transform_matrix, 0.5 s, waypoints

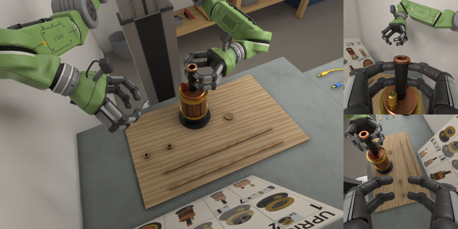R 571 -186 257, 13 60 -79, 98 -21 0, 27, tips 19 -21 130, 18 22 131, -18 21 130, -18 -21 130. L 496 -13 220, 17 -99 -2, -99 -17 1, 19, tips 18 18 129, 18 -16 129, -18 -17 130, -18 18 130. Base. Camera 880 -155 620, -58 10 -81, 35 93 -13
right matrix: 0.165 0.977 0.133 0.571 0.771 -0.212 0.600 -0.186 0.615 0.004 -0.789 0.257; gripper: 0.027; thumb: 0.019 -0.021 0.130; index: 0.018 0.022 0.131; middle: -0.018 0.021 0.130; ring: -0.018 -0.021 0.130
left matrix: 0.017 -0.986 0.167 0.496 -0.016 -0.168 -0.986 -0.013 1.000 0.014 -0.019 0.220; gripper: 0.019; thumb: 0.018 0.018 0.129; index: 0.018 -0.016 0.129; middle: -0.018 -0.017 0.130; ring: -0.018 0.018 0.130
base: 0.000 0.000 0.000

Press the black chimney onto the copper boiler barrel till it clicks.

right matrix: 0.165 0.977 0.133 0.571 0.771 -0.212 0.601 -0.186 0.615 0.003 -0.788 0.257; thumb: 0.019 -0.022 0.130; index: 0.018 0.021 0.131; middle: -0.018 0.020 0.131; ring: -0.018 -0.020 0.131
left matrix: 0.017 -0.986 0.167 0.496 -0.016 -0.167 -0.986 -0.014 1.000 0.014 -0.019 0.211; gripper: 0.004; thumb: 0.018 0.003 0.119; index: 0.018 0.008 0.114; middle: -0.018 0.009 0.114; ring: -0.018 -0.008 0.115
